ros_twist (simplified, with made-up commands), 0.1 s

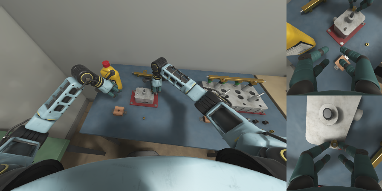R 545 -111 90, 0 0 -100, 100 10 0, 19, tips 19 -18 131, 19 17 131, -19 18 131, -19 -18 131. L 489 145 176, 28 -38 -88, -81 -59 0, 26, tips 19 21 131, 19 -21 131, -19 -21 131, -19 21 131. Base. Head -3 56. Camera 125 -3 648, 56 -3 -83, -5 -100 0

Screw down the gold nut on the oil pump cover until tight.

right_twist: {linear: {x: 0.000, y: 0.000, z: 0.000}, angular: {x: 0.00, y: 0.00, z: 0.00}}
right_gripper: {position: 0.021}
right_thumb: {thumb_x: 0.000, thumb_y: 0.000, thumb_z: 0.000}
right_index: {index_x: 0.000, index_y: 0.000, index_z: 0.000}
right_middle: {middle_x: 0.000, middle_y: 0.000, middle_z: 0.000}
right_ring: {ring_x: 0.000, ring_y: 0.000, ring_z: 0.000}
left_twist: {linear: {x: 0.000, y: 0.000, z: 0.000}, angular: {x: 0.00, y: 0.00, z: 0.00}}
left_gripper: {position: 0.026}
left_thumb: {thumb_x: 0.000, thumb_y: 0.000, thumb_z: 0.000}
left_index: {index_x: 0.000, index_y: 0.000, index_z: 0.000}
left_middle: {middle_x: 0.000, middle_y: 0.000, middle_z: 0.000}
left_ring: {ring_x: 0.000, ring_y: 0.000, ring_z: 0.000}
cmd_vel: {linear: {x: 0.000, y: 0.000}, angular: {z: 0.00}}
head: {pan: 0.00, tilt: 0.00}
